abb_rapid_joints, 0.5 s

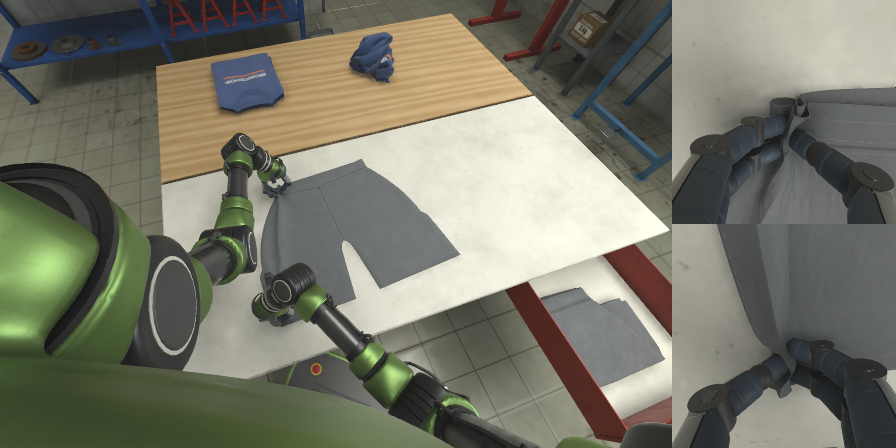R joints -66 9 86 35 -75 116, 216 239 819, 0 0 -100, 59 -80 0, 0, tips 0 -4 145, 12 10 146, -12 10 147. L joints 29 27 60 40 -83 93, 600 426 819, 1 0 -100, 58 -81 0, 1, tips 0 12 145, 12 -6 147, -12 -7 147. Torso joints 675. Base. Head 20 60. Camera 95 24 1664, 47 17 -87, 34 -94 0
T_ROB_R: MoveAbsJ [-66.3,8.7,86.0,35.1,-75.0,116.5], vmax, fine, tool0;
T_ROB_R: g_MoveTo 0.0;
T_ROB_R: Set_thumb [0.0,-4.1,144.8];
T_ROB_R: Set_index [11.5,10.2,146.4];
T_ROB_R: Set_middle [-11.5,9.6,146.6];
T_ROB_L: MoveAbsJ [28.8,27.0,59.8,40.2,-83.0,92.8], vmax, fine, tool0;
T_ROB_L: g_MoveTo 1.4;
T_ROB_L: Set_thumb [0.0,11.9,145.0];
T_ROB_L: Set_index [11.5,-5.8,146.9];
T_ROB_L: Set_middle [-11.5,-7.3,146.5];
Set_torso [674.9];
Set_base [0.0,0.0,0.0];
Set_head [20.1,60.1];

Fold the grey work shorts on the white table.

T_ROB_R: MoveAbsJ [-65.6,8.0,90.2,35.3,-78.0,117.8], vmax, fine, tool0;
T_ROB_R: Set_thumb [0.0,25.0,124.7];
T_ROB_R: Set_index [11.5,-14.7,133.4];
T_ROB_R: Set_middle [-11.5,-16.0,133.4];
T_ROB_L: MoveAbsJ [28.5,26.6,62.4,39.7,-84.7,94.7], vmax, fine, tool0;
T_ROB_L: g_MoveTo 0.0;
T_ROB_L: Set_thumb [0.0,-19.3,126.0];
T_ROB_L: Set_index [11.5,19.7,132.5];
T_ROB_L: Set_middle [-11.5,17.2,133.1];
Set_base [-0.1,-0.1,0.0];
